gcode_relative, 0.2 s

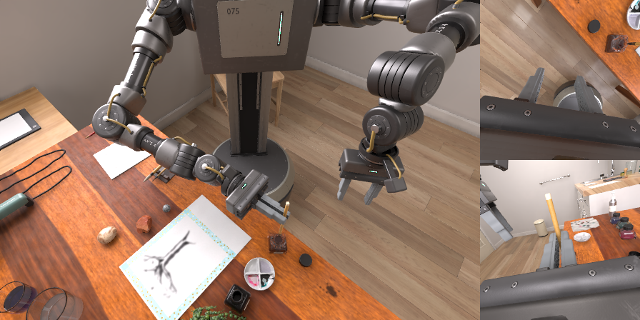R 666 22 928, 64 77 0, 77 -64 0, 6. L 624 199 924, 17 -4 -98, -26 -97 0, 50. Camera 904 -72 1444, -61 1 -79, 5 100 -2

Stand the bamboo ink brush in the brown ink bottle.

T1 G91 G1 X-0.2 Y-0.3 Z-14.8 A0.0 B0.0 C0.0 S0.0
